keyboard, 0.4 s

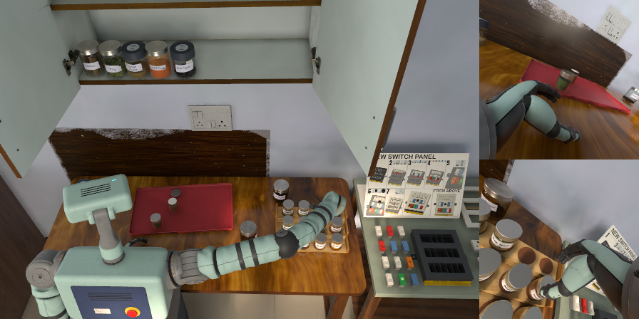R 322 1383 1001, 1 100 0, 36 0 93, 58, tips 13 4 105, 17 74 105, 3 75 106. L -460 1518 923, 92 34 21, 23 0 -97, 66, tips 13 0 104, 18 -78 105, 4 -79 105. Base. Camera 2267, -3 73 69, 100 4 0

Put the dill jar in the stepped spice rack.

R> a117 r3 w18 q19
